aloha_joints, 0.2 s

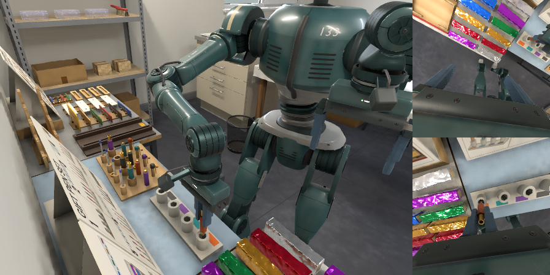R joints 70 15 -82 79 -110 89 -102, 491 -30 889, 0 0 -100, -26 -96 0, 15. L joints 107 54 -91 121 -75 96 -112, 371 200 1101, 0 0 -100, 0 -100 0, 110. Torso joints 439. Base. Camera 837 224 1355, -70 -51 -51, -60 80 2
[1.873, 0.942, -1.587, 2.108, -1.301, 1.675, -1.962, 1.00, 1.214, 0.254, -1.427, 1.373, -1.924, 1.549, -1.779, 0.14, 0.439, 0.000, 0.000, 0.000]

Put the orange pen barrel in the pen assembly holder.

[1.873, 0.942, -1.587, 2.108, -1.301, 1.675, -1.962, 1.00, 1.189, 0.250, -1.446, 1.355, -1.952, 1.509, -1.784, 0.00, 0.439, 0.000, 0.000, 0.000]
